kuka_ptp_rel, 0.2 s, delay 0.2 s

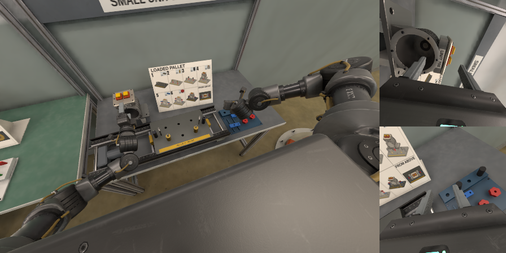R joints 80 61 -121 116 -21 -67 -43, 538 -436 167, 71 -31 -63, -39 -92 0, 49. L joints 31 22 -76 91 63 -29 -66, 646 156 212, 100 -1 1, -1 0 100, 81. Torso joints 838. Base. Camera 115 -24 740, 51 -18 -84, -34 -94 0

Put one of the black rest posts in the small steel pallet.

R: PTP_REL {A1 -4.69, A2 -0.27, A3 0.50, A4 -6.32, A5 8.03, A6 4.66, A7 -5.78}
